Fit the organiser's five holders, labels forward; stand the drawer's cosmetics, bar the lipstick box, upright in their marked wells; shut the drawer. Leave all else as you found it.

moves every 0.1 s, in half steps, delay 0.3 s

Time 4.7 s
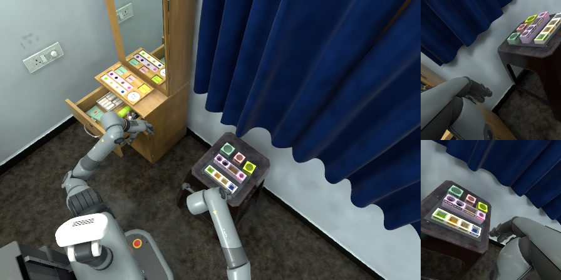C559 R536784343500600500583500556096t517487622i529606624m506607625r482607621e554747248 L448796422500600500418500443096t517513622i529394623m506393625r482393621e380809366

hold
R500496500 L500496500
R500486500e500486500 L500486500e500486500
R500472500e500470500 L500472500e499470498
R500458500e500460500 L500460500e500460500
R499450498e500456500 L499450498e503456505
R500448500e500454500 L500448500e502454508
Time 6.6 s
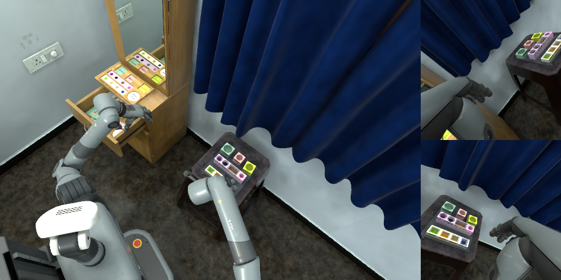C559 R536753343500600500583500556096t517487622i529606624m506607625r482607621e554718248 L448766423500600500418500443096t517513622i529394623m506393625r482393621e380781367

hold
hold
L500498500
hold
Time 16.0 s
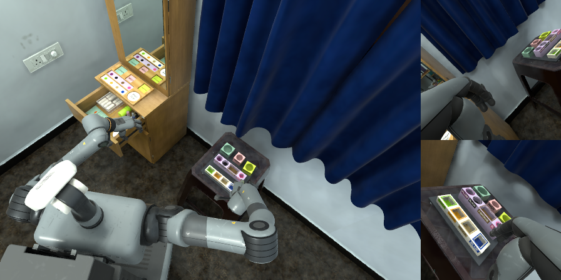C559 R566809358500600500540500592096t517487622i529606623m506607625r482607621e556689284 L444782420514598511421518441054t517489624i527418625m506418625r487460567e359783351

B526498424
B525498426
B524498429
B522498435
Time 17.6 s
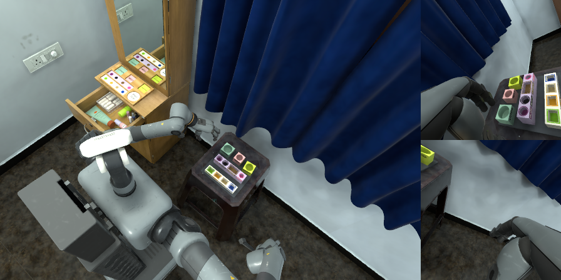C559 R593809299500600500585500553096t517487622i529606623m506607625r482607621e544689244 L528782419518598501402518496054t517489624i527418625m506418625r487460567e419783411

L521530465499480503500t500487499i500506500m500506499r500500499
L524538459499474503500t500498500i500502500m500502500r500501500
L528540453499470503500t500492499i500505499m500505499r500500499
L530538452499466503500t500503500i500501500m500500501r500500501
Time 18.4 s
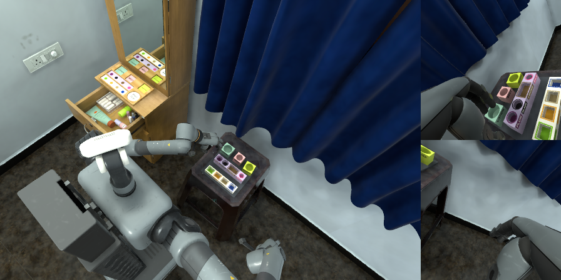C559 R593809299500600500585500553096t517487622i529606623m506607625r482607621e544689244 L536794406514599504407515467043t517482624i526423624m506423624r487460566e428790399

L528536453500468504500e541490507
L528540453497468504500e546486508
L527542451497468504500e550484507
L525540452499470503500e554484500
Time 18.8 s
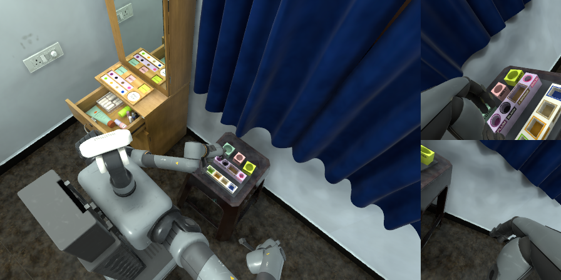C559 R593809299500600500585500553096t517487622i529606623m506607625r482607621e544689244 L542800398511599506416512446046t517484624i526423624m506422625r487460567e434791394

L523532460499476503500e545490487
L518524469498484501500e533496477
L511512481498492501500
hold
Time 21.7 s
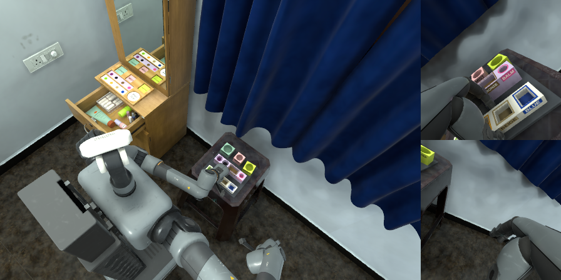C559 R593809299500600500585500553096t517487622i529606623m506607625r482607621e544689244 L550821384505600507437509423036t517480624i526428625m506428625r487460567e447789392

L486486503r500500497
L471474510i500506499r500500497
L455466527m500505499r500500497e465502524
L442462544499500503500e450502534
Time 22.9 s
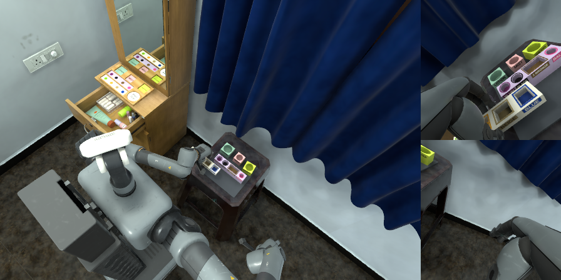C559 R593809299500600500585500553096t517487622i529606623m506607625r482607621e544689244 L522807406504600506437507423034t517479623i526428625m506428624r487458557e419787405

L423482569498500501500e416468510
L422482567e418462505
L422482567499500503500
L422484567
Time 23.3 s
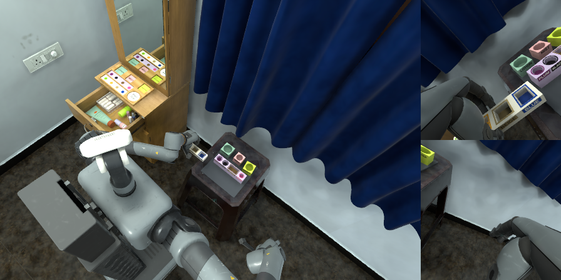C559 R593809299500600500585500553096t517487622i529606623m506607625r482607621e544689244 L508804420502600505437505423034t517479623i526428625m506428624r487458557e405783408

L422484567499498503500
L419484567499498503500
L418482565499500503500
L418484565
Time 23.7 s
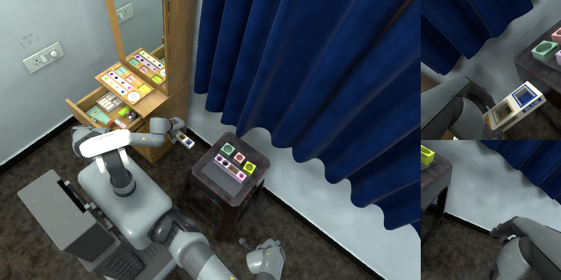C559 R593809299500600500585500553096t517487622i529606623m506607625r482607621e544689244 L491800435502600503437504423034t517479623i526428625m506428624r487458557e386775408

L421484566
L419484567499498503500e455462477
L418484565e463464478
L418484565499500503500
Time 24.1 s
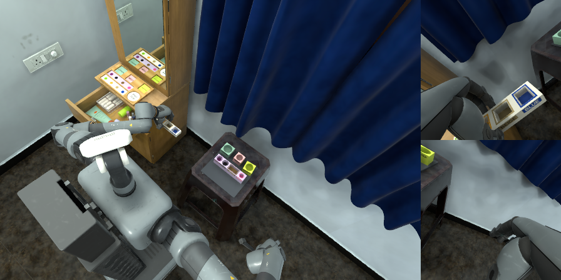C559 R593809299500600500585500553096t517487622i529606623m506607625r482607621e544689244 L473796449500600502437502423034t517479623i526428625m506428624r487458557e372765403

L418486565
L418488565
L418488565499498503500
L418488565
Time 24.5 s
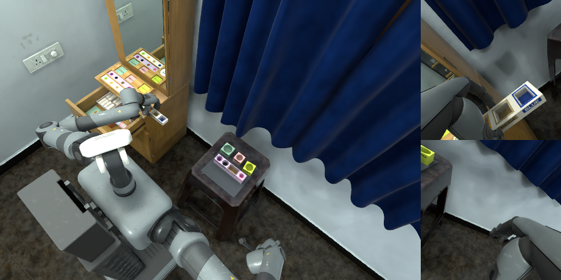C559 R593809299500600500585500553096t517487622i529606623m506607625r482607621e544689244 L455793463499600501437500422034t517479623i526428625m506428624r487458557e363758397

L418490565499500503500
L418492565499500503500
L419494567
L419496567
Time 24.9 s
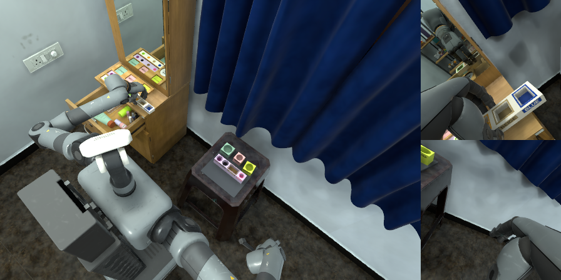C559 R593809299500600500585500553096t517487622i529606623m506607625r482607621e544689244 L434790479498600500437499422034t517479623i526428625m506428624r487458557e360754395

L419500567499500503500
L420506564
L425512561499500503500
L432518556
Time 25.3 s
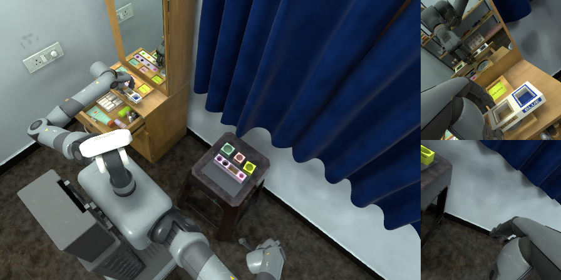C559 R593809299500600500585500553096t517487622i529606623m506607625r482607621e544689244 L416789494497600499437498422034t517479623i526428625m506428624r487458557e360751398

L450522543499498503500
L468522525e508494516
L484512512e502494508
hold
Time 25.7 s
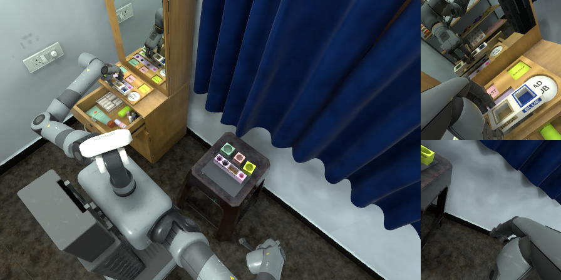C559 R593809299500600500585500553096t517487622i529606623m506607625r482607621e544689244 L402792505496600498437496422034t517479623i526428625m506428624r487458557e363750403

hold
hold
L501502502
L504504505500502500500
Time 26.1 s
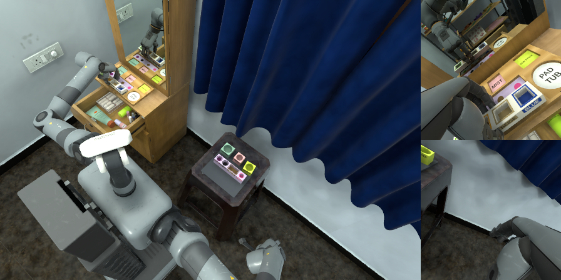C559 R593809299500600500585500553096t517487622i529606623m506607625r482607621e543689244 L397795509495600497438495422034t517479623i526428625m506428624r487458557e364749406

L505504506
L503504505
L501508502
L501508502
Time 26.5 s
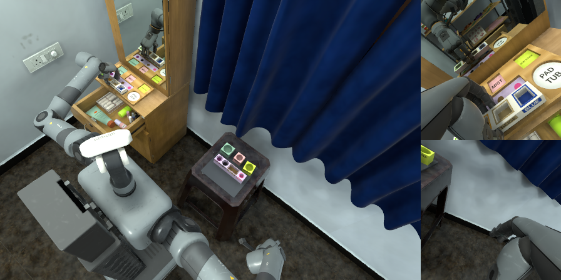C559 R593809299500600500585500553096t517487622i529606623m506607625r482607621e544689244 L398795509495600498438495422034t517479623i526428625m506428624r487458557e364749406

L502506499
L504504498499500498500
L502502499496500497500
L500502500496500497500
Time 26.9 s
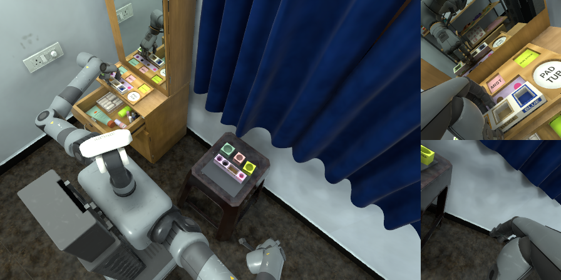C559 R593809299500600500585500553096t517487622i529606623m506607625r482607621e543689244 L398797510495600498437495422034t517479623i526428625m506428624r487458557e365750407

L501502502
L501502502501500497500
L500502500506500495500
L496504497511500490500
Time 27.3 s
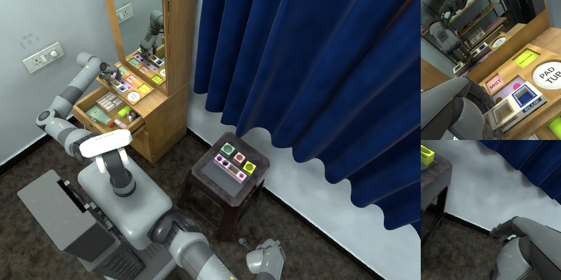C559 R593809299500600500585500553096t517487622i529606623m506607625r482607621e544689244 L399798510496600496437495422034t517479623i526428625m506428624r487458557e365750407

L496506495514500488500
L496504495513500489500
L496502497508500494500
hold
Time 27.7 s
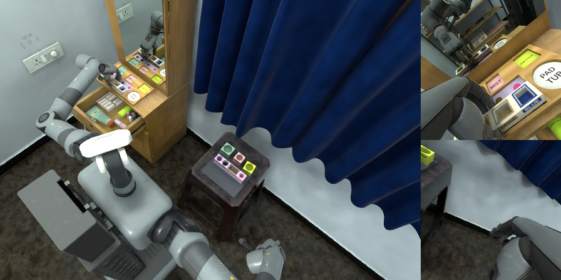C559 R593809299500600500585500553096t517487622i529606623m506607625r482607621e544689244 L398799510500600500437500422034t517479623i526429625m506429624r487458557e365752405

hold
Lt500492499i500504499m500504499
Lt500497500i500501500m500501500
Lt500501500i500499500m500499500
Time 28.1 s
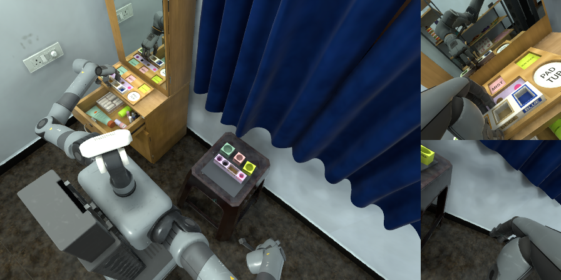C559 R593809299500600500585500553096t517487622i529606623m506607625r482607621e544689244 L398799510505600507437508423034t517479623i526429625m506429624r487458557e364755402

Lt500501500i500499500m500499500
Lt500502500i500498500m500498500
Lt500503500i500498500m500498500
Lt500506500i500495500m500495500r500501501
Lt500507500r500501505
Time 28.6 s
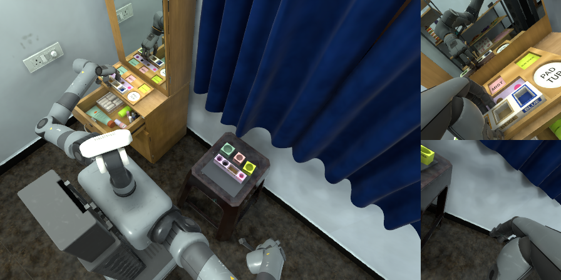C559 R593809299500600500585500553096t517487622i529606623m506607625r482607621e544689244 L398799510505600506437508423036t517480623i526427625m506427625r487458557e364755402

Lt500506500
Lt500504500r500501506
L500496500t500500501r500501505
L500480500t500498500r500501504
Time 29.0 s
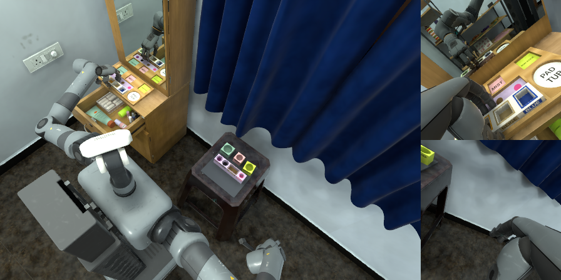C559 R593809299500600500585500553096t517487622i529606623m506607625r482607621e544689244 L398799510505600506437508423045t517484623i526423625m506423625r487459558e364755402

L505464496
L524462477r500500501
L547468459
L567484445498500501500r500500501
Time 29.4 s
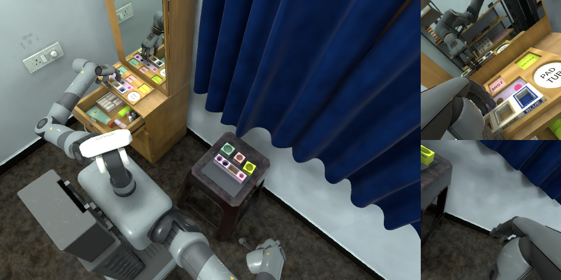C559 R593809299500600500585500553096t517487622i529606623m506607625r482607621e544689244 L398798510506600506437508423048t517486624i526422625m506422625r487460565e364755402

L578496437
L582504435498500501500
L585506436e493504481
L585508438e497506486
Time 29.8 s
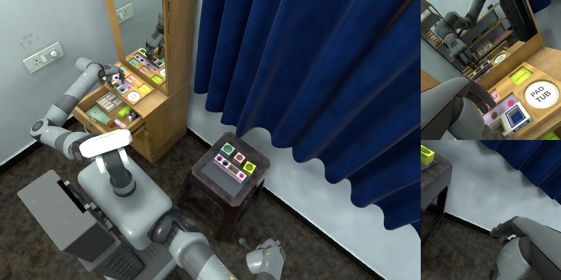C559 R593809299500600500585500553096t517487622i529606623m506607625r482607621e544689244 L410791500505600506437508423046t517485623i526422625m506422625r487460566e360755395

L585508438498502501500
L585510438
L585510438
L584510441
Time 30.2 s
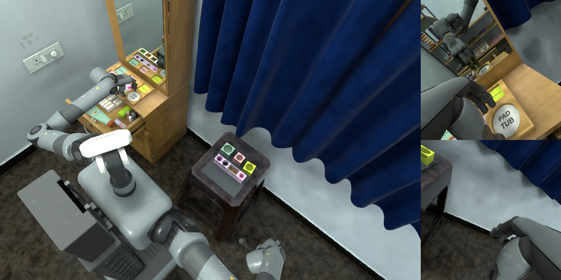C559 R593809299500600500585500553096t517487622i529606623m506607625r482607621e544689244 L428793486504600506437507422046t517485623i526422625m506422625r487460567e360757392

L586510440498500501500
L586510440
L587510442
L587510442
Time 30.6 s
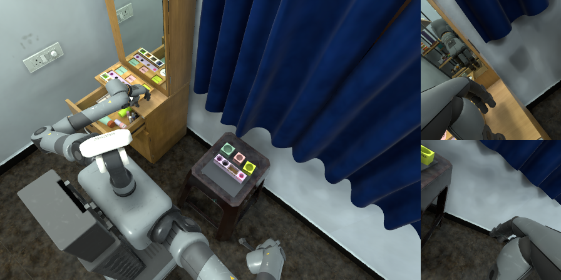C559 R593809299500600500585500553096t517487622i529606623m506607625r482607621e544689244 L445794475504600505437507423046t517485623i526422625m506422625r487460567e362760393

L587510442
L587510442498500501500
L588508443
L588508443
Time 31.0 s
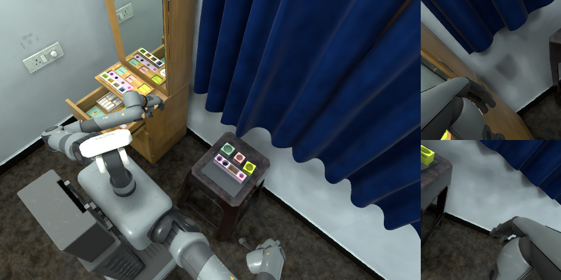C559 R593809299500600500585500553096t517487622i529606623m506607625r482607621e544689244 L464797461503600505437506423046t517485623i526422625m506422625r487460567e368765398

L588510443
L588508443
L588508443498502501500
L588508443
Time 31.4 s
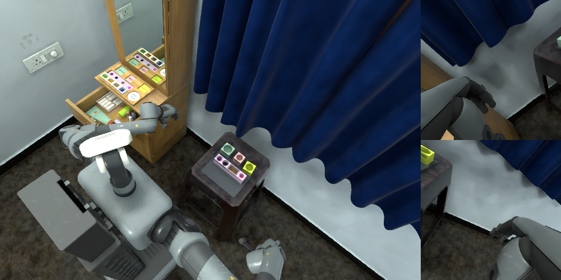C559 R593809299500600500585500553096t517487622i529606623m506607625r482607621e544689244 L486799447502600504437505423046t517485623i526422625m506422625r487460567e385775407

L588508443497500499500
L588508443497500499500
L588508443
L588508443498500501500
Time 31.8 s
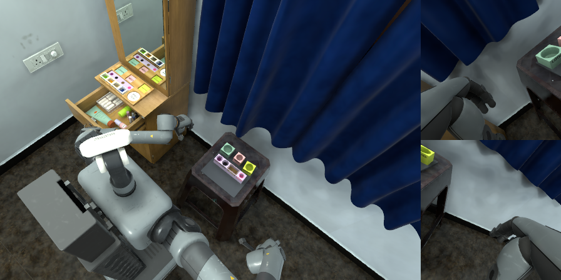C559 R593809299500600500585500553096t517487622i529606623m506607625r482607621e544689244 L505801435502600504437504423046t517485623i526422625m506422625r487460567e405782410

L588508443
L587508442e590500492
L587508442
L587510442498500501500
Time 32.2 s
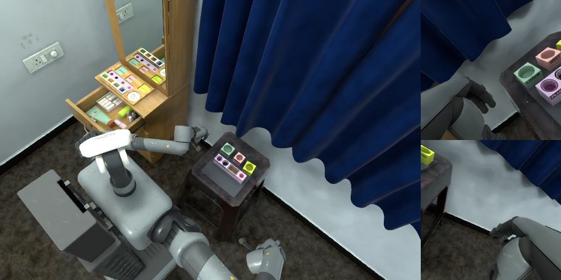C559 R593809299500600500585500553096t517487622i529606623m506607625r482607621e544689244 L525803422501600502437503423046t517485623i526422625m506422625r487460567e425785409

L587510442e588486479
L584508441498502501500e582468500
L580506445e578454513
L563504456e563464502
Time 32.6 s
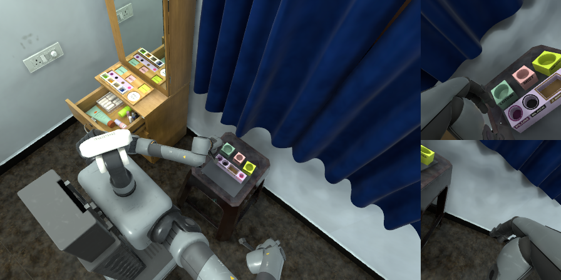C559 R593809299500600500585500553096t517487622i529606623m506607625r482607621e544689244 L542804411501600502437502423046t517485623i526422625m506422625r487460567e440784406

L545502469e544480490
L525500483
hold
hold
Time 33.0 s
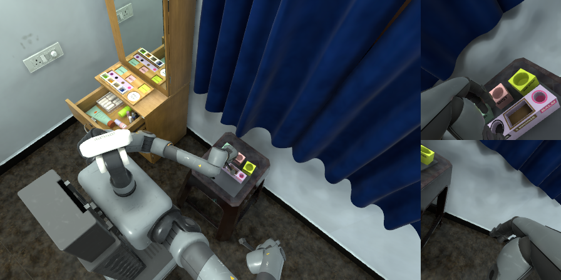C559 R593809299500600500585500553096t517487622i529606623m506607625r482607621e544689244 L559806400500600502436501423046t517485623i526422625m506422625r487460567e457776406

hold
hold
L499514503498500501500t500503500i500497500m500497500
L498528505t500504500i500496500m500496500
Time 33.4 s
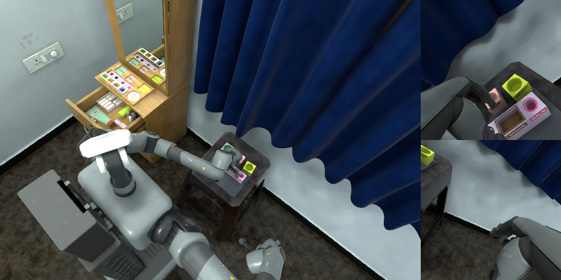C559 R593809299500600500585500553096t517487622i529606623m506607625r482607621e543689244 L562806398500600502436501423046t517485623i526422625m506422625r487460567e460775405

L497534504
L499532503
L501526502
L500522500
